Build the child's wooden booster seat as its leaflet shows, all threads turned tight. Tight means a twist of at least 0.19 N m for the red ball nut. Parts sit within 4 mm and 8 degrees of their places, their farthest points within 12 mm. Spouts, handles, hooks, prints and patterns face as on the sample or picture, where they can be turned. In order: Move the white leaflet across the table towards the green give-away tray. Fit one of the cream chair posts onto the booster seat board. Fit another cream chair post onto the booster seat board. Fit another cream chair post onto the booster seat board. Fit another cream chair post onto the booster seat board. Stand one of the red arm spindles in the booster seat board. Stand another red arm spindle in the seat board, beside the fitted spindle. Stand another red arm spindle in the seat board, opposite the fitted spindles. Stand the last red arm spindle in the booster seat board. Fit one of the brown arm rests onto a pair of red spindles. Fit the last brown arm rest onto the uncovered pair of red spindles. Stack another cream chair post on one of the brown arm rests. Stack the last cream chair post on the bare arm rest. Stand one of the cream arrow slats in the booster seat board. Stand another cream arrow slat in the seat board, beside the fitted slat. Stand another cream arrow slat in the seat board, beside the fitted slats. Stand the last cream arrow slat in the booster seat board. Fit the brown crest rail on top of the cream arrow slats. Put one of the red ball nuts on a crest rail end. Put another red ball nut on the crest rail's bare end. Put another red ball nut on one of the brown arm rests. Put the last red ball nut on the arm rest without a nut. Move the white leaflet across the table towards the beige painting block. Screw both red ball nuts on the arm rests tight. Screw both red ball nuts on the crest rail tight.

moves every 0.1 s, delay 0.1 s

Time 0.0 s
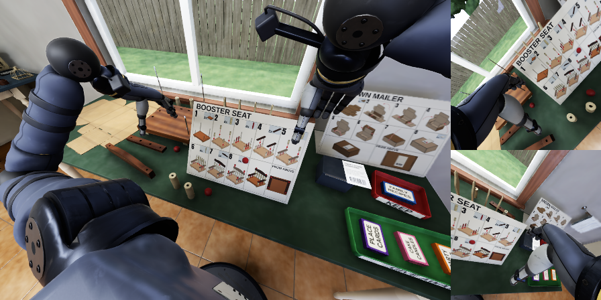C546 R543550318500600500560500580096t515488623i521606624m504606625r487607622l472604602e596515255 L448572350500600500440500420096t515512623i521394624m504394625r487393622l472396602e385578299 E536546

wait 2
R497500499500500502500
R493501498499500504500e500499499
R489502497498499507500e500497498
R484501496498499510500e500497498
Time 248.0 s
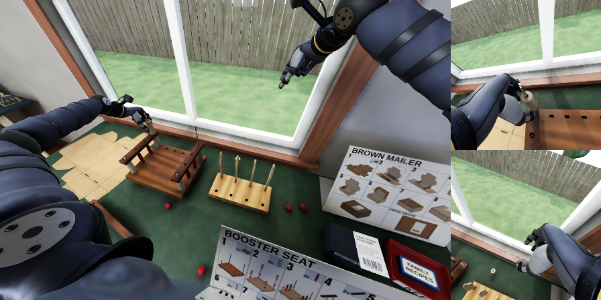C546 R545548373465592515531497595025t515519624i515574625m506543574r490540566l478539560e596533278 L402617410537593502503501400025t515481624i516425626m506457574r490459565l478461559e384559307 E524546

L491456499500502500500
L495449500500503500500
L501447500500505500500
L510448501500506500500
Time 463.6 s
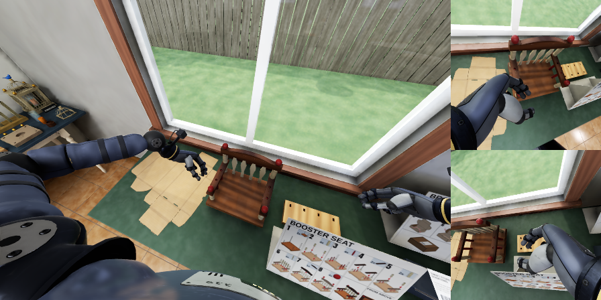C549 R611619297425565510551548571028t515526624i524568625m507569625r490540566l479539560e634556196 L475636333547565440465452420028t515475624i524432625m506432625r490460566l478461559e380573296 E514549

B504501476
R499500501 L498500500500499500500 B502501484
R499500501 B501501492
hold
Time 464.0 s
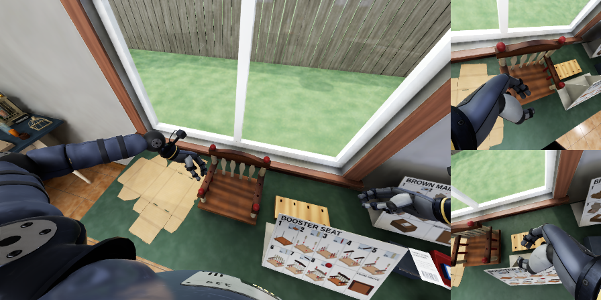C549 R610619297425565510551548571028t515526624i524568625m507569625r490540566l479539560e633556196 L474636333547565441465452419028t515475624i524432625m506432625r490460566l478461559e380572295 E514549

hold
hold
hold
hold
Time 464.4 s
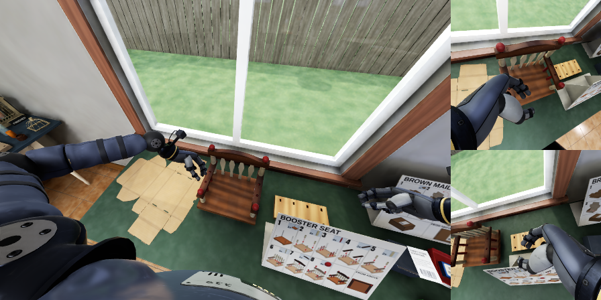C549 R611619297425565510551548571028t515525624i524568625m507569625r490540566l479539560e634556197 L474636333548565441466452419028t515475624i524432625m506432625r490460566l478461559e380572296 E514549

R500500500
hold
hold
R499493500501497499500t500493500i500508500m500507500 L499503500502499502500t500507500i500493500m500493500 B500500500
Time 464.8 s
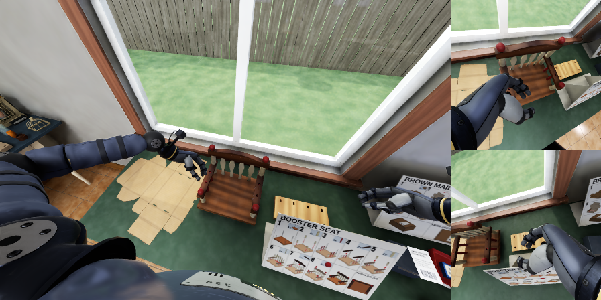C549 R610619297425565510551548571028t515526624i524568625m507569625r490540566l479539560e634556197 L474636333548565441466452419028t515475624i524432625m506432625r490460566l478461559e380572296 E514549

R498487501503493498500 L499507500505498505500
R494484502505489497500 L498511499508498509500i500494500
R489484503506486496500 L498514499511497511500
R482488505507484495500 L498516499512496512500
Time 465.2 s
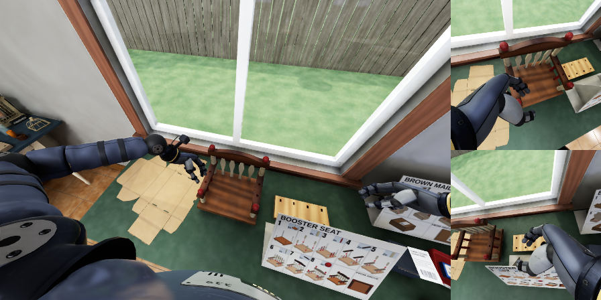C549 R609613298427568504544543579041t515519624i524575625m507575626r490540566l479539560e634555196 L473641334542575449472457414041t515481624i524425625m506425625r490460566l478461559e380572296 E514549

R476495507507483495500 L498518498512496512500
R470502508507483495500 L498518499513496512500
R467507509507483495500 L498518499513496513500
R465509508507483495500 L498518499513496513500
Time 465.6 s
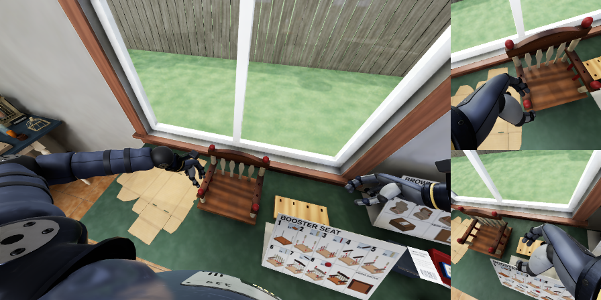C549 R598612300433574493524530592042t515519624i524576625m507575626r490540566l479539560e635554202 L472649334530589467485470406041t515481624i524425625m506425625r490460566l478461559e381575296 E514549

R465510508507484495500 L498518500513496513500
R465510508507484495500 L498518500513496513500
R466509508508483495500 L498519499512496513500
R465509508508483495500e502496532 L498521499512496512500
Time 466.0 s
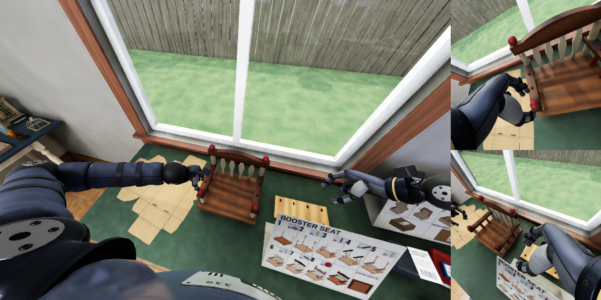C549 R582617304442580485501519598042t515519624i524576625m507575626r490540566l479539560e637553213 L470657334513598486495487401041t515481624i524425625m506425625r490460566l478461559e386583298 E514549

R465509508507484495500e499496535 L498522500511497510500
R465509508507484495500e498496536 L499521500507498507500
R465509508507484495500 L500518500503499503500
R465508508507483495500 L499511500
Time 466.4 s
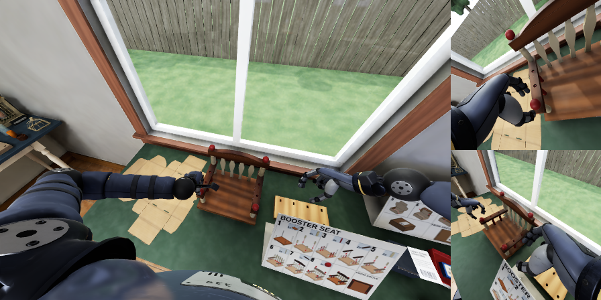C549 R565622308454587480474508596042t515519624i524576625m507575626r490540566l479539560e637551232 L469668334500600500500500400041t515481624i524425625m506425625r490460566l478461559e393593298 E514549

R465509507507483495500
R465509507508484495500
R466509507508484495500e487499539
R468511507507483495500
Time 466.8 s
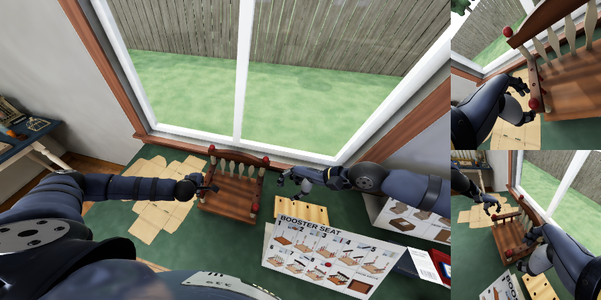C549 R550626311467592480450501587042t515519624i524576625m507575626r490540566l479539560e633552249 L469668334500600500500500400041t515481624i524425625m506425625r490460566l478461559e393594298 E514549

R470513507507483495500 L500500500
R473516506507484495500
R478519504507484495500
R483522502507484495500
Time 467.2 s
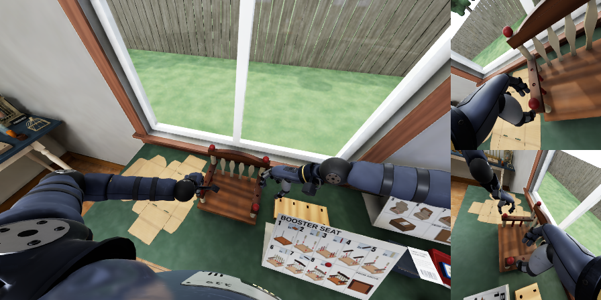C549 R539634314480596483430498571042t515519624i524576625m507575626r490540566l479539560e626554264 L469668334500600500500500400041t515481624i524425625m506425625r490460566l478461559e393594298 E514549

R487525502508484495500e485511521
R491529501508483495500e486513518
R494532500507483495500e487516515
R497534499507484495500e488518512
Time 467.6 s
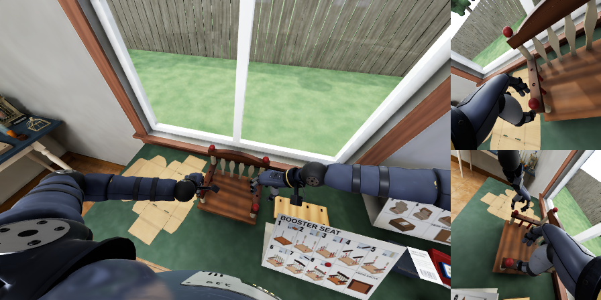C549 R535645315490599489415497553042t515519624i524576625m507575626r490540566l479539560e621558271 L469669334500600500500500400041t515481624i524425625m506425625r490460566l478461559e393594298 E514549

R499535499507484495500e489520509
R500536499507484496500e488523508
R500536499506486496500e488523507
R500530499504491497500e491518504
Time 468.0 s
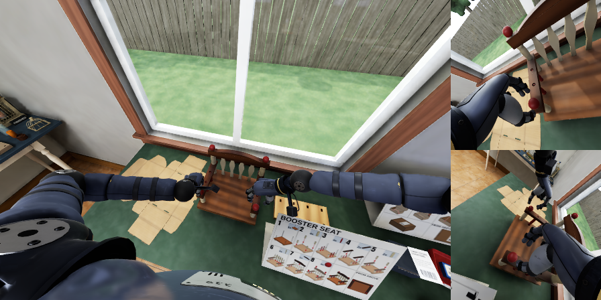C549 R535661315498600497405499531042t515519624i524576625m507575626r490540566l479539560e616567275 L469668334500600500500500400041t515481624i524425625m506425625r490460566l478461559e393594298 E514549

R500521500e494513502
R500511500
hold
hold
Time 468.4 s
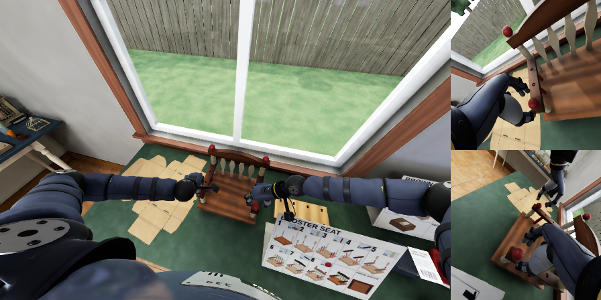C549 R535668314500600500403500526042t515519624i524576625m507575626r490540566l479539560e613573277 L469668334500600500500500400041t515481624i524425625m506425625r490460566l478461559e393593298 E514549

hold
hold
Le499510489
Le498518480
L500500499e499520478
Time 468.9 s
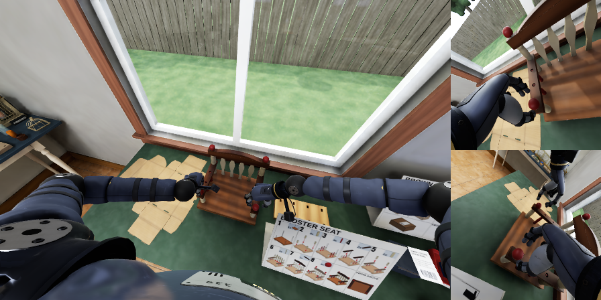C549 R535668314500600500403500526042t515519624i524576625m507575626r490540566l479539560e613573276 L469668334500600500500500400041t515481624i524425625m506425625r490460566l478461559e393595296 E514549

Le500520477
Le502520476
Le504520475
Le505521474
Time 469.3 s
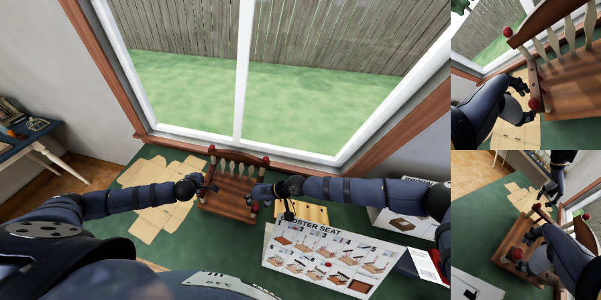C549 R535669315500600500403500526042t515519624i524576625m507575626r490540566l479539560e613574277 L470668334500600500500500400041t515481624i524425625m506425625r490460566l478461559e393606284 E514549

Le507522473
L500500500e510522472
Le513521472
L500500500e515521471
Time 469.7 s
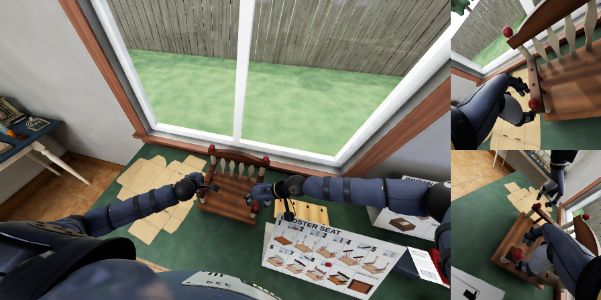C549 R535668315500600500403500526042t515519624i524576625m507575626r490540566l479539560e613573277 L470668334500600499500499400041t515481624i524425625m506425625r490460566l478461559e398616271 E514549

Le518521470
Le520519471
L500500500
Le505504494
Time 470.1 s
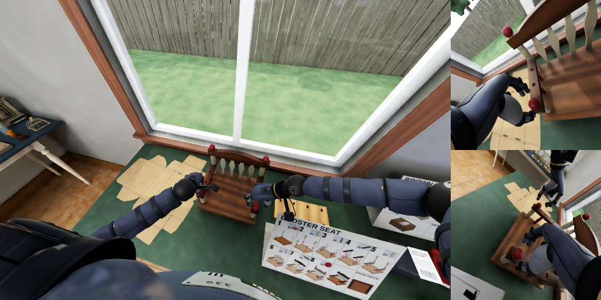C549 R535668315500600500403500526042t515519624i524576625m507575626r490540566l479539560e613574277 L469668334500600499500499400041t515481624i524425625m506425625r490460566l478461559e404622262 E514549

hold
hold
hold
hold
Re503512492
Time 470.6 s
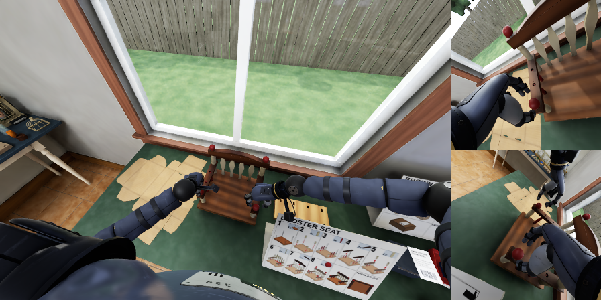C549 R535668315500600500403500526042t515519624i524576625m507575626r490540566l479539560e613573276 L469668334500600500500500400041t515481624i524425625m506425625r490460566l478461559e405623260 E514549

Re506521484
R500500500e505523483
Re504523483
Re502523483
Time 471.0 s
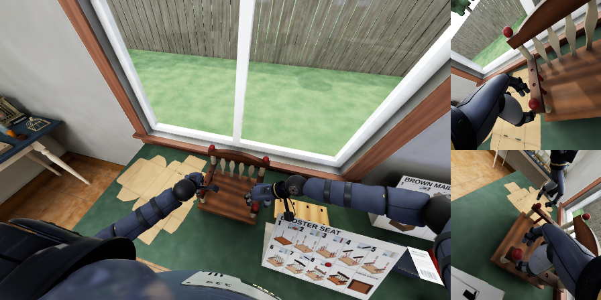C549 R535668315500600500403500526042t515519624i524576625m507575626r490540566l479539560e615583270 L469668335500600500500500400041t515481624i524425625m506425625r490460566l478461559e405623260 E514549

Re501522483
Re499522483
Re498521484
hold
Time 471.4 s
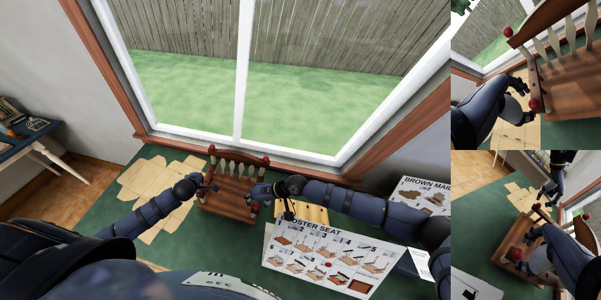C549 R535668315500600500403500526042t515519624i524576625m507575626r490540566l479539560e614593262 L469668335500600500500500400041t515481624i524425625m506425625r490460566l478461559e405623260 E514549

hold
R500500500
hold
hold
R500500500500491500500t500502500i500497500m500498499
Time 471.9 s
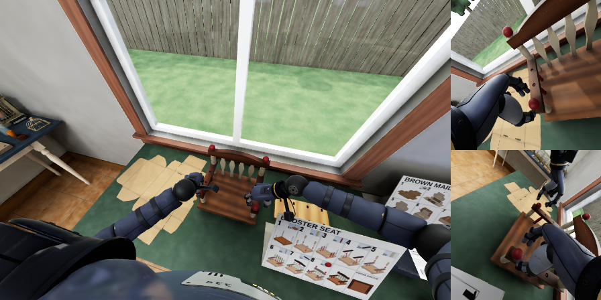C549 R535668315500600500403500526042t515519624i524576625m507575626r490540566l479539560e614593262 L469668334500600500500500400041t515481624i524425625m506425625r490460566l478461559e405623260 E514549

R500500500500480500500t501508499m500496499l500500499
R500500501500469500500t500502500m500498500
R500500501500460500500t501509499i500497500m500496500r500500499 L500500500500499500500t500498500i500502500m500502500
R499499500500456500500t500497501i500500501m500500501r500500501 L499500500500493500500t501493499m500503499
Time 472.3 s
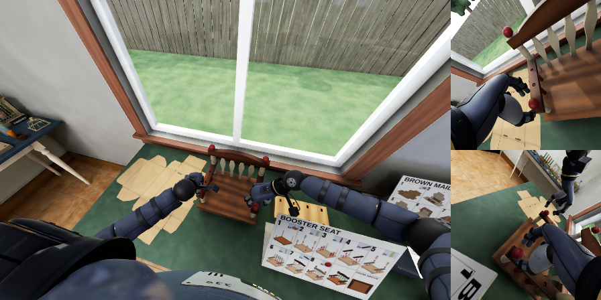C549 R535669315500600500400500490035t515523624i524573625m507573625r490540566l479539559e609594269 L469668335500600500500500400041t515481624i524425625m506425625r490460566l478461559e405623260 E514549

R499499500500455500500m500501500 L499500500500485500500t500498500m500502500
R500500500500455500500i500501500r500500501l500500501 L500500500500475500500t501492499i500503500m500504499r500500499
R501500500500455500500 L501500500500467500500t500502500i500500501m500500501r500500501
R501500500500454500500e466493527 L501500500500463501500m500499500e546517497
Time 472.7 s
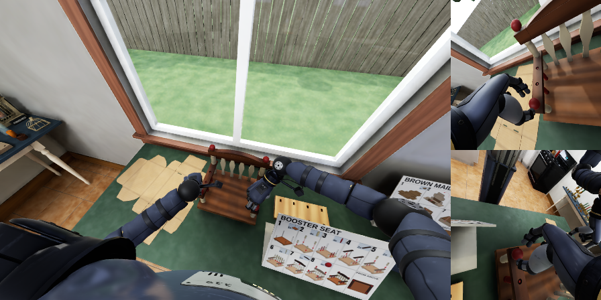C549 R535668315500600500423500436037t515521625i524573626m507573625r490540566l479539559e599594278 L469668334501600500522500403034t515477624i524427625m506428625r490460566l478461559e413628258 E514549

R500500500500456499500 L500500500500464501500t499504501i500499500r500500501
R500501501500465499500 L500500500500472501500m500499500
R500501500500476499500 L500500500500480500500
R500502500500485499500 L500502499500487500500
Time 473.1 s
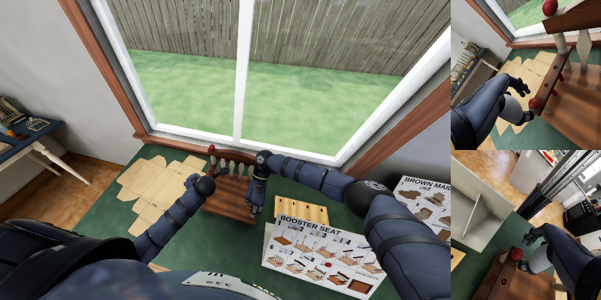C549 R535669315500600500480500402037t515521625i524573625m507573625r490540566l479539560e584591288 L469668334500600500569500428037t515479624i524427625m506427625r490460566l478461559e434634257 E514549

R500504500500492500500 L500504499500492501500
R500506500501494500500 L500506500500494501500
R501507500501493500500 L500507501500493500500
R500507500500493500500 L500507500500493500500
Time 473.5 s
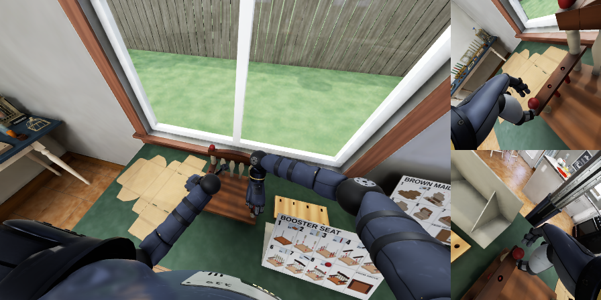C549 R535670315500600500493500400037t515521625i524573625m507573625r490540566l479539560e582591289 L469670334500600500578500437037t515479625i524427625m506427625r490460566l478461559e437634257 E514549

R500507500500493500500 L500507500500493500500
R500507499500493500500 L501507500500493500500
R500507499500493500500 L501506500500493500500
R500506500500494500500 L500506500500494500500
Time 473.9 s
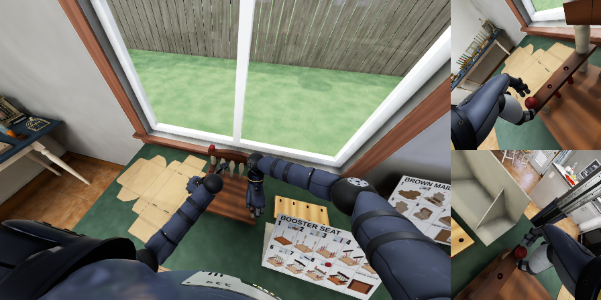C549 R535673315500600500504500400037t515521625i524573625m507573625r490540566l479539560e579592289 L470673335500600500584500446037t515479625i524427625m506427625r490460566l478461559e441635257 E514549

R500505500500495500500 L500505500500495500500
hold
L500501500
hold
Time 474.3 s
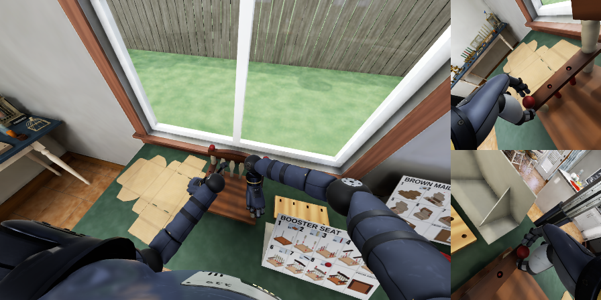C549 R535675315500600500511500401037t515521625i524573625m507573625r490540566l479539560e577593290 L470675334500600500588500452037t515479625i524427625m506427625r490460566l478461559e444635257 E514549

Rt500507500i500496500m500495500 Lt500494500i500505500m500505500
R500500500
Ri500496500m500495500 Li500505500m500505500
Rt500502499i501500500m499500500 Lt500496499m500502499
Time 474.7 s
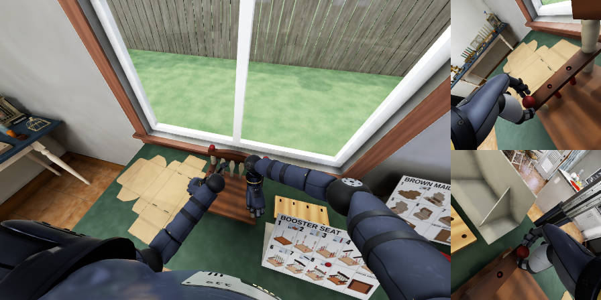C549 R535675315500600500511500401030t515525625i524570625m507570625r490540566l479539560e577593290 L470675335500600500588500452030t515475625i524431625m506430625r490460566l478461559e444635257 E514549

Rt500509497i500497499m500497499r500500498l500500499 Lt501485496i499506499m500506498r500500498l501500498
Rt501518494i499493498m500493497r500500497l501500497 Lt503475492i499511497m500510496r500500497
Rt502526491i498489497m500489496 Lt502480493i499508497m500508497r500500497l501499497
Rt503532487i498486496m499486494r500500497l501501497 Lt502480493i499508497r500500497
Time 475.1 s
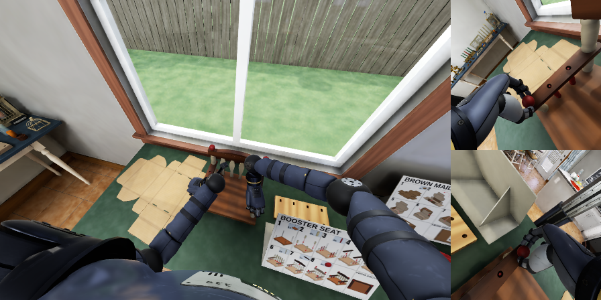C549 R535675315500600500511500401024t515528624i524567625m506567625r490540565l479539559e577593290 L470676334500600500588500452023t515472624i524434625m506434624r490460565l479461558e444635257 E514549

R500499499500505499500r500500497l501500497e503497501 L499499500500505500500t502482494i499507498r500500497l501500498
R500499498500515500500t503531488m499486495r500500497 L498498500500515500500r500500497l500500498e479499499
R499500498500529500500t503528489i499488496m500487495r500500497l500500498 L498498501501528500500r500500497l500500498
R499500499500543500500t503524492i499490498m500490497r500500497l500500498 L499499501501542500500
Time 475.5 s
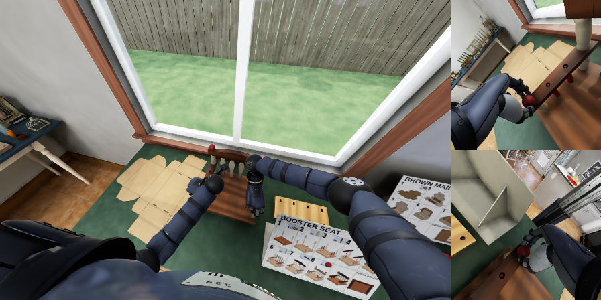C549 R535675315500600500501500400022t515529624i523566624m506567624r490540561l480539555e579592289 L470675334500600500582500443022t515471624i524434625m506434624r490460561l479460555e440635257 E514549

R500500499500551500500t503518494i499493498m500492497l500500498 L500499500500551500500t501484495i499506498m499506498r500499497l500499498e436484500
R501500499500553501500t502514496i499495499m500494498r500501497l500501498 L500499500500553500500t501485496i499505498m500505498l500499498
R500500500501554501500t502510497i499497499m500496498e543505469 L500499500500553500500t501486496l500499498
R500500500501555500500t501508498i499498499m500497499l500501499 L501498500500554499500t500487496i499505499r499499498
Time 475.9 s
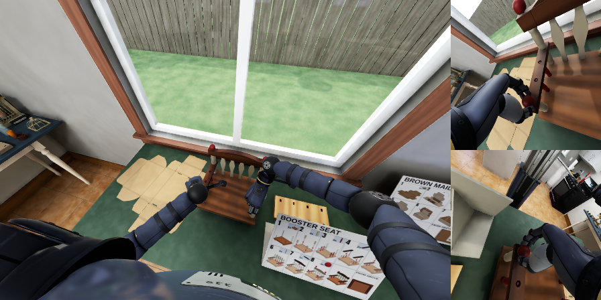C549 R535676315500600500435500424023t515529624i524566625m506567625r491540558l479539553e593597280 L470676335499600500526500403022t516471624i524434625m506434624r490459558l479459553e415629257 E514549

R500500500500553501500t501507499m500496499r499501499l500501499 L501498500500553499500t501485496i499506499m500506498l500499499e444456532
R500500501500549501500t501512497i499495499m500494498 L502499499500549499500t501483495i499507499m500507498
R501500501501546501500t502520494i499491498m500491497r499502499l500501500 L502499499500545499500i499507498r500498499
R501500500501541501500t501521493m499490497l500501500 L502499499500541499500t502482495i499508498m500509497
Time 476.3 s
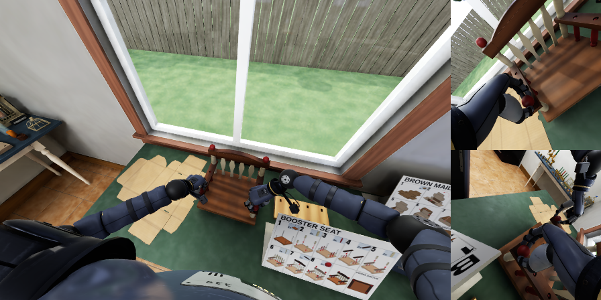C549 R535676315501600500400501493024t516529624i523567625m506568625r490541557l478541551e608597266 L470676335498600500450499413022t514471624i524434625m506433624r490459556l478458551e392611270 E514549

R500500500500537501500t501520494 L502499500499537499500t503484496i499507499
R500500500500536501500t501516495i499492498m500492497e504514475 L502499500499535499500t503485496i499506499m500508498
R499500500500535501500t501513496i499494498m500495498 L501499500500533499500t503486497i499504499m500506499
R499500501500534500500 L500499499500533499500t502489497i499502499m500503499
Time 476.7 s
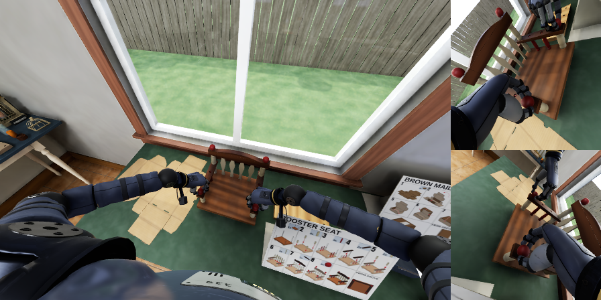C549 R535676314500600500417500555022t516529624i524566625m506566625r490543556l478542551e613603252 L469676335499600501408499461022t515472624i524436625m506435625r490457556l478458551e386594288 E514549

R500500501500535500500i499495499 L501499499499534500500t500492498i499500499m500502499
R500500501501540500500 L501500499499538500500t500495499m500501499r500500501
R500500501501545499500 L502499499500544499500t500496499i500501500r500501502l501501501
R500500502500549499500 L502499499500548499500t500493499i500503500m500503499
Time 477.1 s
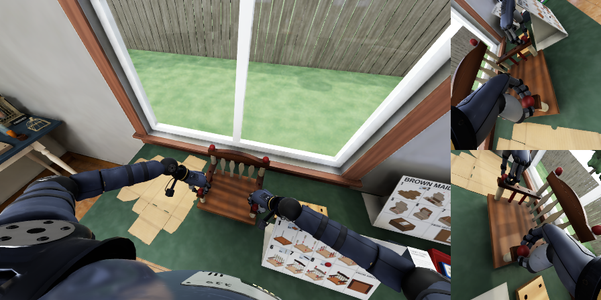C549 R535676314500600500452500588023t515529624i524566625m505566624r490543556l478542551e607613242 L469676335499600501400499506024t515472624i523434625m506434625r490457556l478458551e390594294 E514549

R501500502500552500500e450535482 L502500499499551500500t500487497i500505499m500505498e534507529
R501500502500554500500 L502500500499553501500i499504499r500499499l500499500
R501500502500555499500e438526497 L501500500499554501500t499489497i499502499m500503499l500499499
R500500500500546499500 L501500499500545501500t499492498i499501500
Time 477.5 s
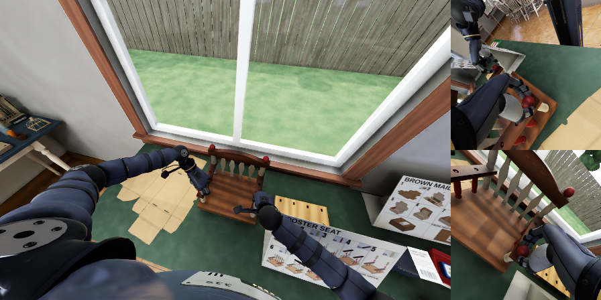C549 R535676315499600500536500593023t515529624i524566625m505566624r490543556l478542551e580631233 L469676335500600501440499580023t516472624i524435625m506434625r490457557l479459552e408597308 E514549

R499500499500533499500t501512497i499496499m501496499 L501500499500532501500t499494499i500501500m500502500
R499500499499512499500t501505499i500498500m500498500 L501500499500512501500t499497500i500501500m500501500
R500500499499490499500t500499500i500501500m499500500 L501500499499490501500t500501500i500501500m500500499l500500501
R500500500499470499500t501498500i500501500m500501500e536491499 L500500498500470500500t500502500i500499500m500499500
